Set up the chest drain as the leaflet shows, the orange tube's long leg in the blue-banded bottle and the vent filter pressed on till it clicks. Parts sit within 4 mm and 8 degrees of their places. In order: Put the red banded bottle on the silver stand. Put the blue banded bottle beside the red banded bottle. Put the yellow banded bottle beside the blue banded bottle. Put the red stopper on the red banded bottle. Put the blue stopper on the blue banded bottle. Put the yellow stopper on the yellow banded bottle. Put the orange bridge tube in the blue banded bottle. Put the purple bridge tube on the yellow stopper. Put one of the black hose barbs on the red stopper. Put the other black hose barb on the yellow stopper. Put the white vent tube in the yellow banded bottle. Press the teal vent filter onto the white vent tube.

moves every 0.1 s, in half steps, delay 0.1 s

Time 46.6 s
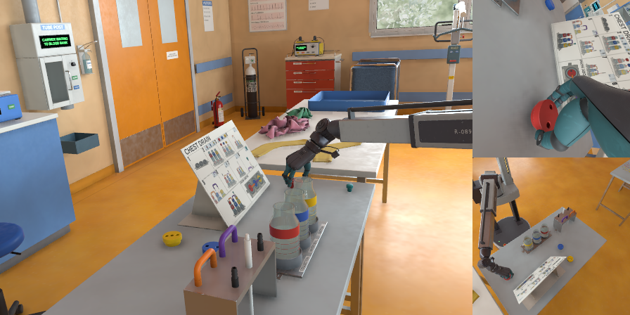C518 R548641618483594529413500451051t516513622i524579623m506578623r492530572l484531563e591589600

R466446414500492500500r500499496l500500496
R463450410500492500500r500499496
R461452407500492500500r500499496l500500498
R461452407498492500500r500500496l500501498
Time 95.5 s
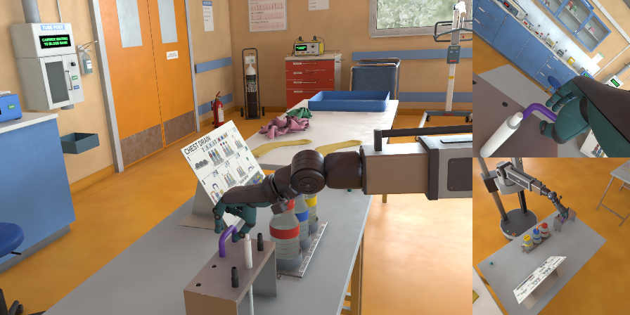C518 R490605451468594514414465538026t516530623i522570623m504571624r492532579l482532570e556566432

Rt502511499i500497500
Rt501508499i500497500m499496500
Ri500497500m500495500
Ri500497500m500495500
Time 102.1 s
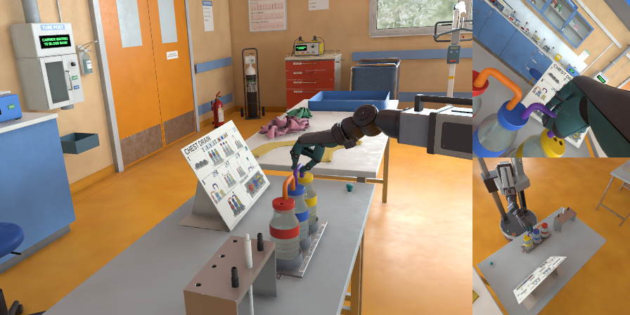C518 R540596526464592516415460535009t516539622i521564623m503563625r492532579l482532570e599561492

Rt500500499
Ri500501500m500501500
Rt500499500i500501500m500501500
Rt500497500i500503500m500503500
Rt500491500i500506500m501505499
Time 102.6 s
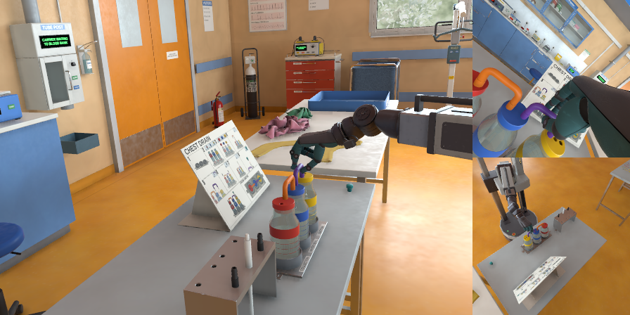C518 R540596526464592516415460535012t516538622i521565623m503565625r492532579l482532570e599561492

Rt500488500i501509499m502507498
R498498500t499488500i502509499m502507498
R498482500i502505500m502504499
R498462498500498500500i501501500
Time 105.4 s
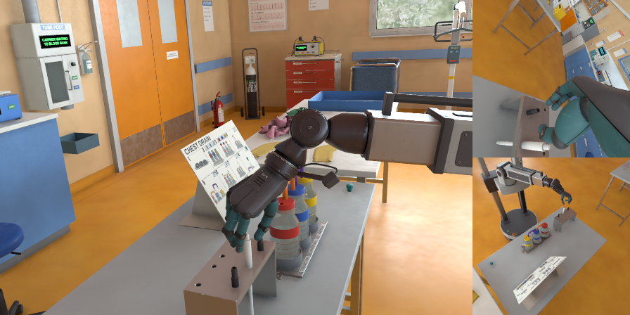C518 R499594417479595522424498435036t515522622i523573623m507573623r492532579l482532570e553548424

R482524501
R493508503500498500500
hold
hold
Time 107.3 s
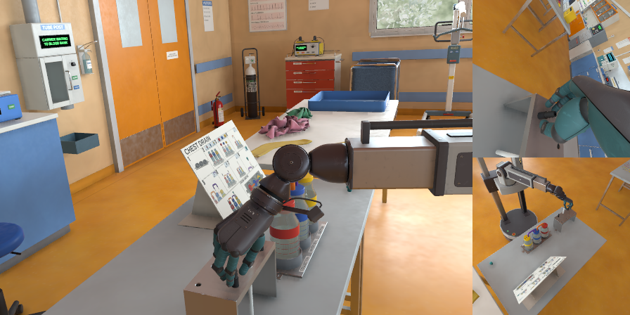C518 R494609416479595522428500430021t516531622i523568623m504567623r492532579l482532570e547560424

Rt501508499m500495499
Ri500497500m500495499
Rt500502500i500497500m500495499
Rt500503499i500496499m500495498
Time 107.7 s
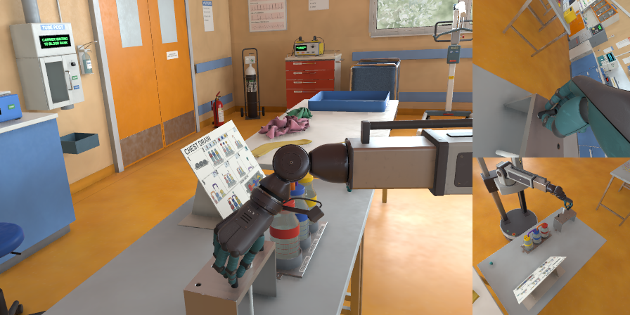C518 R494609416479595522428500430006t517541621i522563622m504560621r492532579l482532570e547560424

Rt500505498i500495499m500495498
Rt499507498i499494499m500495498
R499496504t499509497i499496499
R499476504t499510496
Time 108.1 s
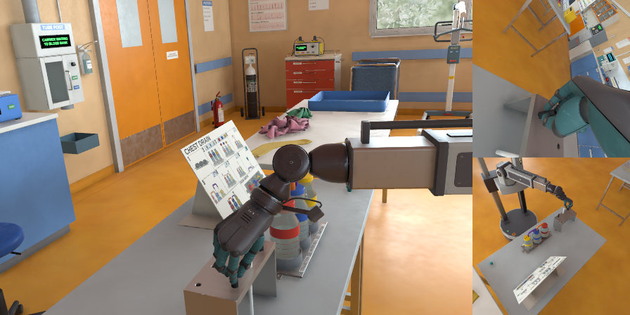C518 R494609416479595522428500430003t517540622i522560622m504557621r492532579l482532570e547560424

R499450504t499510496i500497499
R497422506t498510496
R494406513500502502500
R489400533498506502500
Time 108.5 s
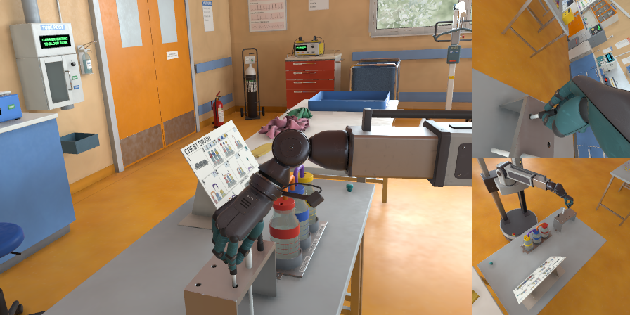C518 R494599417479595522428500430001t516542621i522561622m504557621r492532579l482532570e547552425

R488408555498508502500
R499420577498508502500
R513440591500510502500
R532466600500510502500
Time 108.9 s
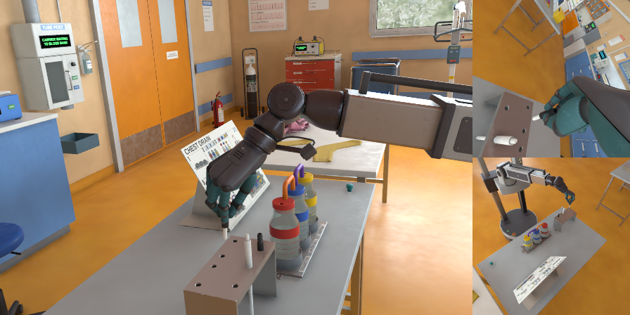C518 R492580427478595522425498434001t515543621i522561622m504557621r492532579l482532570e546536432

R545488604500510500500
R554506601500510498500
R556518597498510498500
R556526597498508498500
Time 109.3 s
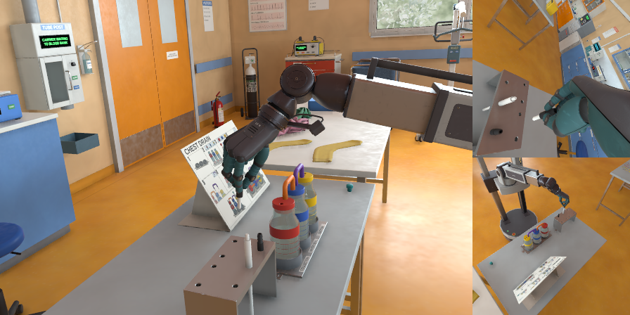C518 R501576447480595523420497439001t515543621i522561622m504557621r492532579l482532570e554533448

R556528599500508500500
R554528599500510500500
R552530597500510498500
R550534596500510498500
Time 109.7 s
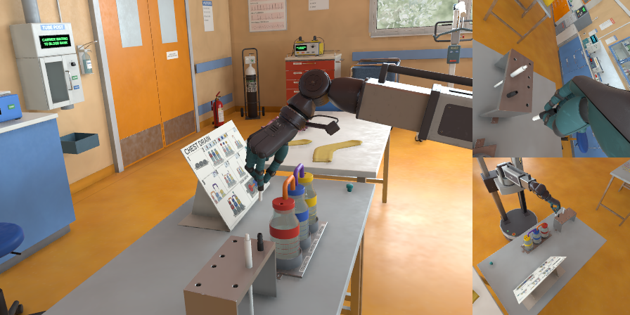C518 R513581468481595523417497445001t515543621i522561622m504557621r492532579l482532570e565538464

R547534590500508498500
R537530574500508498500
R525524552
R512514526
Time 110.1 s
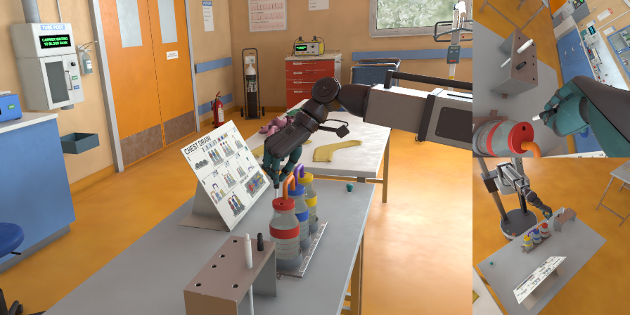C518 R522588486483596523414497450001t515543621i522561622m504557621r492532579l482532570e573543477

R503504509500502500500
R500500502
hold
hold
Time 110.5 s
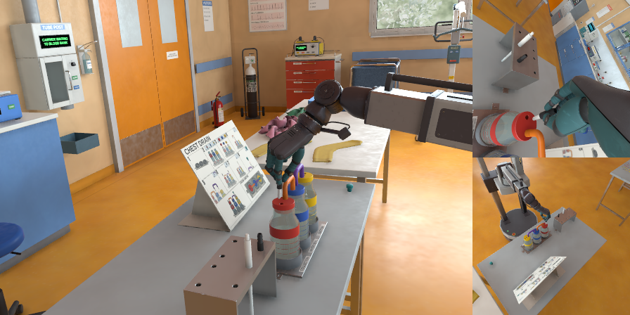C518 R524590489484596524413497451001t515543621i522561622m504557621r492532579l482532570e575545479

R502504502492500497500
R501506504482500495500
R501506506479500495500
R501508506481500495500
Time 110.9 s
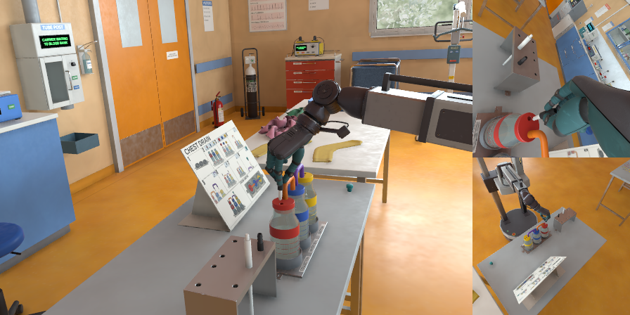C518 R524591489486598516413495451001t515543621i522561622m504557621r492532579l482532570e574545482

R501512504488500496500
R502514502
R500510502
hold
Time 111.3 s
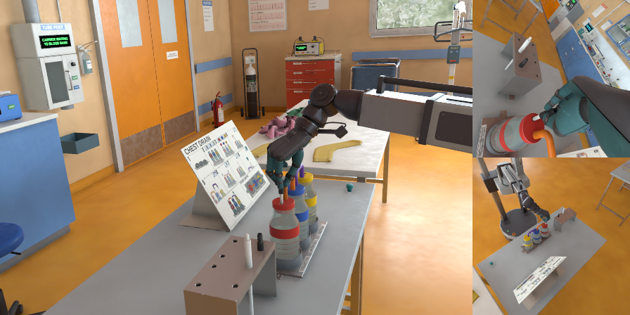C518 R525593489488599509413494452001t515543621i522561622m504557621r492532579l482532570e573547486

R500500502
hold
R500502502
R500514502
R500526502
R502530502
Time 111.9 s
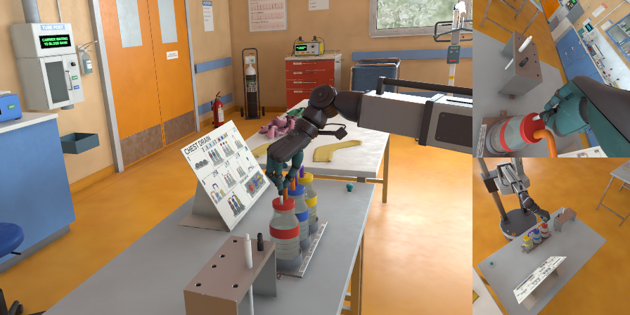C518 R525595489488599509413494452001t515543621i522561622m504557621r492532579l482532570e573549486

R500528502
R500516502
hold
hold
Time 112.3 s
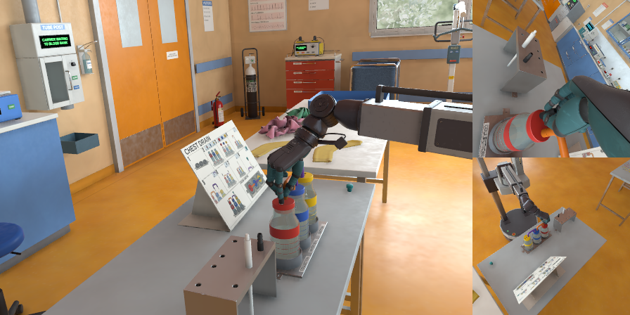C518 R525600489488599509413494452001t515543621i522561622m504557621r492532579l482532570e573553486

Rt499500500i500497499m500497499
Ri500499500m500499500
Rt500500499i500501500m500501500
Rt500501499
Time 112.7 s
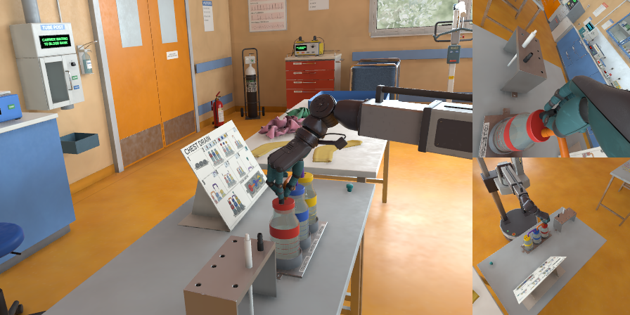C518 R525600489488599509413494452003t515541622i522561622m503557621r492532579l482532570e573553486

Rt500500499i500502500m500501500
Rt500499500m500501500
Rt500497500i500503500m500504500
Rt500491501i500509501m500510501
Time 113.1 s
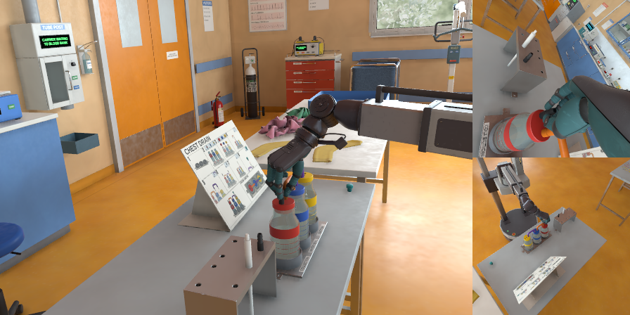C518 R525600489488599509413494452005t515540621i522563622m503559621r492532579l482532570e573553486

Rt500485501i501513501m501513502
R500498502t500485501i501512501m502512502
R500482502m502506501
R500466500t500495500i501502500m502502500
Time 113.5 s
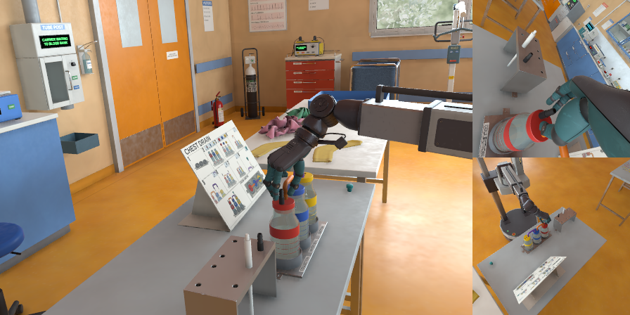C518 R525599489488599509413494452034t515525622i523577623m505573623r492532579l482532570e573553486

R499464494i500499500
R496472483502498500500i500498500
R492482460504496501500i500498500
R485488435506494501500i500498500
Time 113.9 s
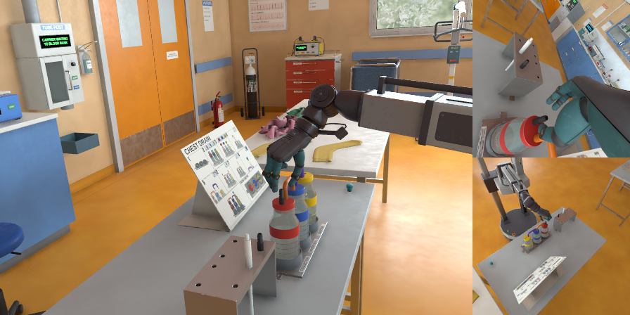C518 R524593487488599510413494451037t515523622i523576623m506573623r492532579l482532570e572547484

R476494416510494501500i500497500
R467500406510492503500
R461510407510490503500
R459518409510490503500
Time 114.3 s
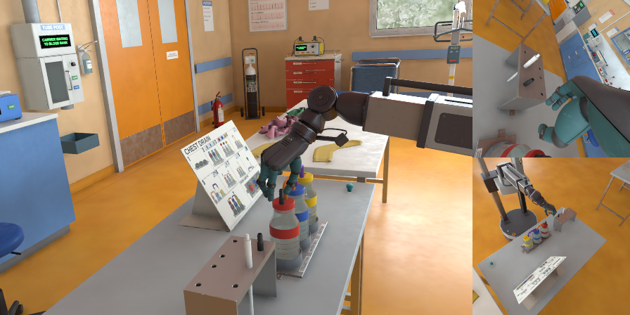C518 R519592469486598516416497446036t515522622i523573623m506573623r492532579l482532570e570546469

R458526415510492503500
R463532424510492503500
R470532443508494501500
R481526463504496501500
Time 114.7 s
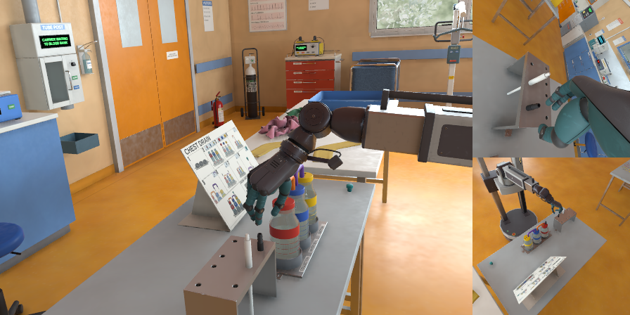C518 R510598451483596523419500441036t515522622i523573623m506573623r492532579l482532570e563550452

R490514482
R499506496500498502500
hold
R501500504
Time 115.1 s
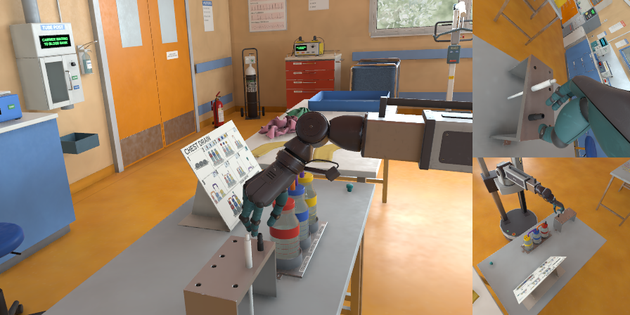C518 R508601448482595524420500440036t515522622i523573623m506573623r492532579l482532570e561553447

hold
hold
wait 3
R499516506
R497532506
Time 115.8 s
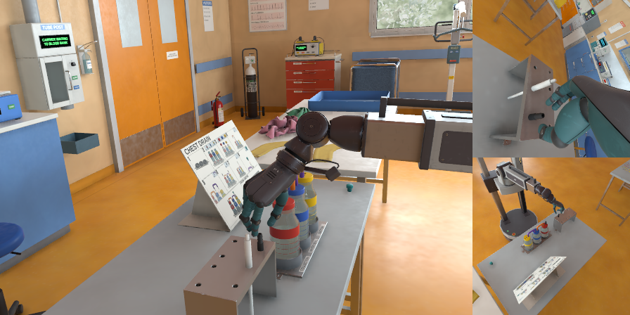C518 R509601448482595524420500440036t515522622i523573623m506573623r492532579l482532570e561553447

R497538504
R500534502
R502522502
hold
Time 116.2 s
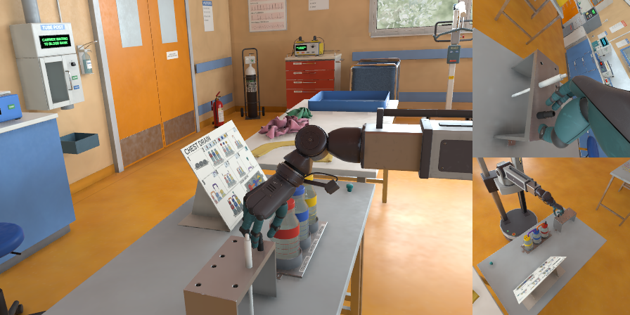C518 R508608448482595524420500440036t515522622i523573623m506573623r492532579l482532570e561559448

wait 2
Rt501509500i498497500m498497501
Ri499494499m498496500
Rt501509500i499494499m498496500
Rt501509499i500494499m499495499
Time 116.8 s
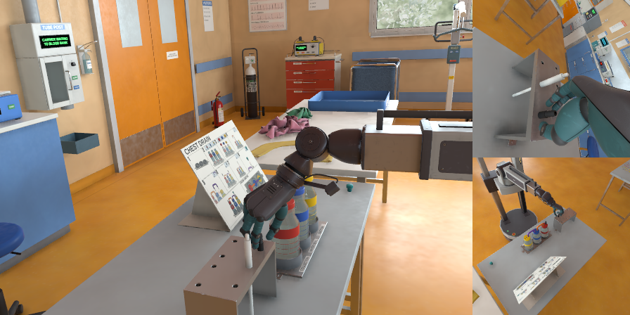C518 R508609448482595524420500440027t516529622i522570623m505571623r492532579l482532570e561560448

Rt501510499m500495499
Rt501509499i500497500m500495499
Ri500497500m500495500
Rt500502500i500496499m500495499
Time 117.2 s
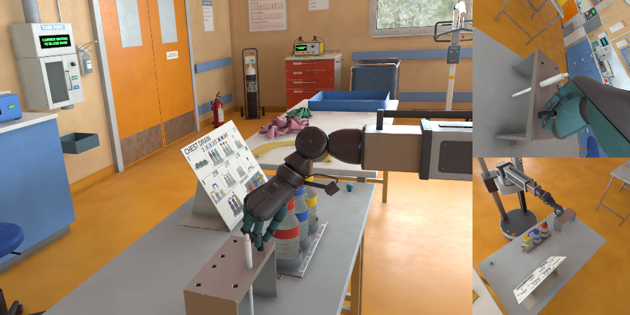C518 R508609448482595524420500440010t517540621i522564622m504565622r492532579l482532570e561560448

Ri500495499m500495499
Ri499495499m500494498
Rt500502500
Rt499504499i499496499m501494498
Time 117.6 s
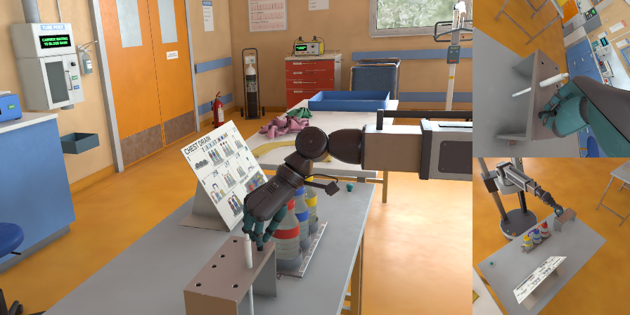C518 R508609448482595524420500440004t517540622i522560621m504559621r492532579l482532570e561560448

R500496502t499506498i500495499
R499476504t499507497
R499456504t498507497
R505446509500504500500t498508497i499497499m500496498
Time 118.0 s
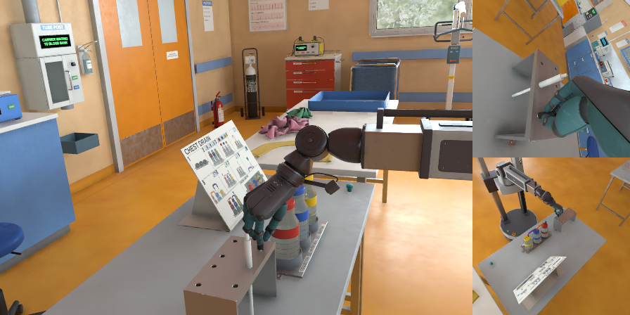C518 R508607448482595524420500440003t517540622i522558621m505558621r492532579l482532570e561558448

R512450516500506500500t498509496
R531450537500512500500
R550454558500518498500
R564456574498522498500
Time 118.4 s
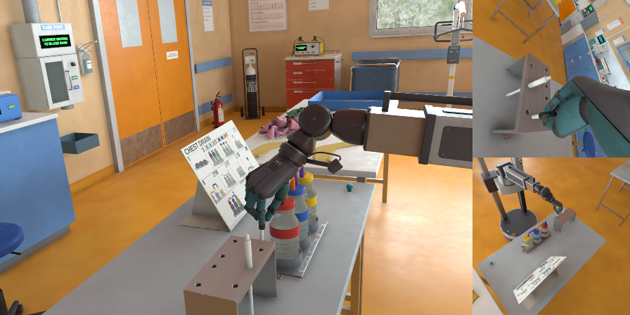C518 R511596452483595525417500444002t516541622i521558621m504558621r492532579l482532570e564549450

R569460581498522498500
R570466583500524498500
R570468583500524498500
R568472587500524498500
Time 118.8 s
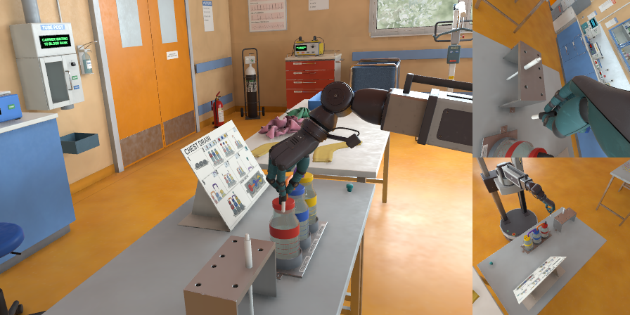C518 R526587468488596527409500458002t516541621i521558621m504558621r492532579l482532570e577542458

R565476593500524498500
R560484600503524496500
R553490603503524496500
R547496604500524498500
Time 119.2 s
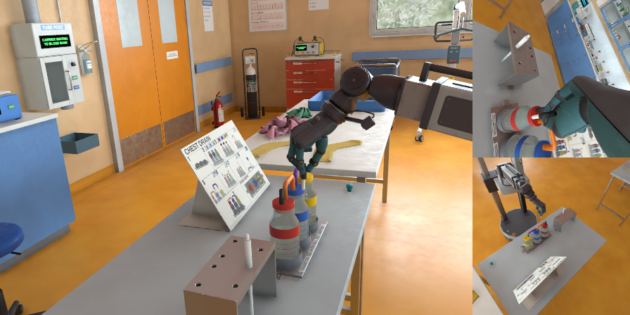C518 R539582487494596528403501474002t516541621i521558621m504558621r492532579l482532570e588538469

R545498606500524498500
R543502607502522498500
R540504609503524496500
R532510610503524496500
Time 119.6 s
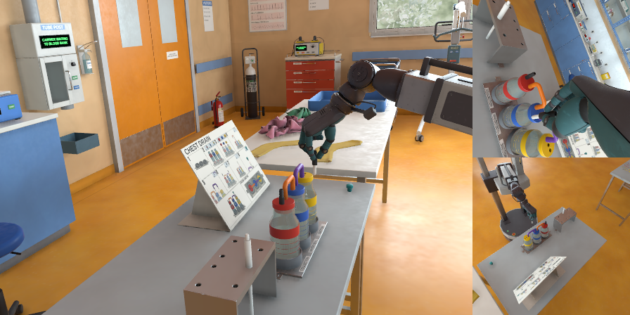C518 R549581508499596529400502490002t516541621i521558621m504558621r492532579l482532570e594537483

R518516612502522498500
R492526608502520500500
R472534595502518502500
R463534571502514502500
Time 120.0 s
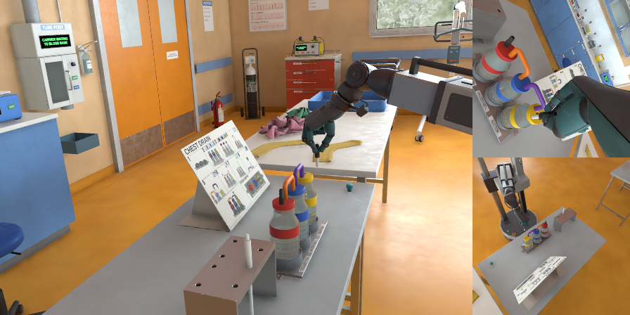C518 R553584531505596529400503506002t516541621i521558621m504558621r492532579l482532570e594539499

R467526546502510502500
R479516521
R491506507502502502500
hold
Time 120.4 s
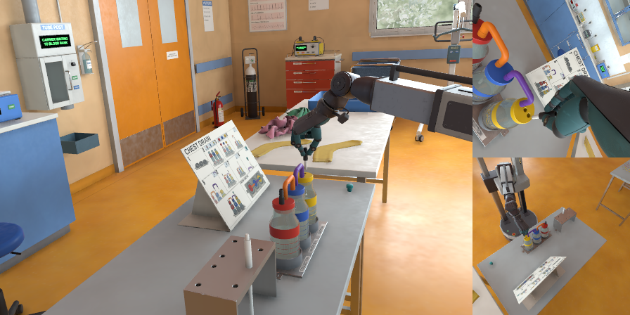C518 R547590541506596529401502514002t516541621i521558621m504558621r492532579l482532570e588543508

hold
hold
hold
R498500500
hold
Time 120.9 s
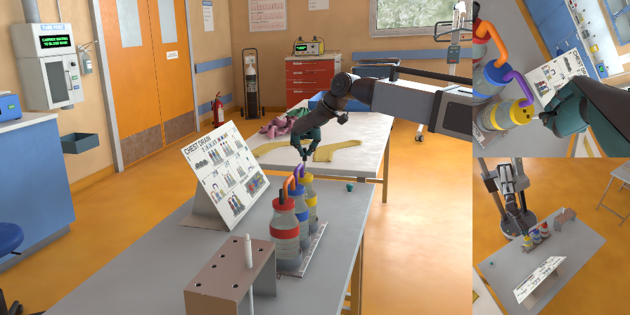C518 R547590541505596529401501514002t516541621i521558621m504558621r492532579l482532570e588544507

R498502500
hold
hold
hold
R500502502494500501500
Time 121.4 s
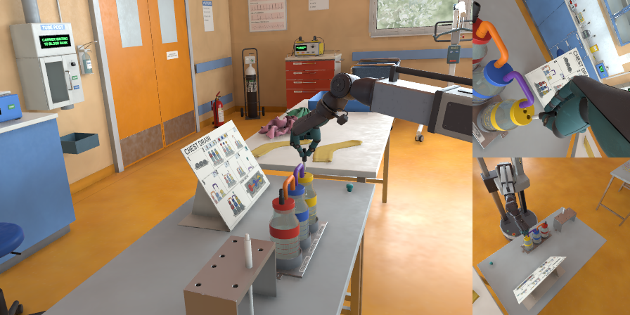C518 R547590541505596529401501514002t516541621i521558621m504558621r492532579l482532570e588544507

R500508502488500500500
R500514502
R500516502
R500510502
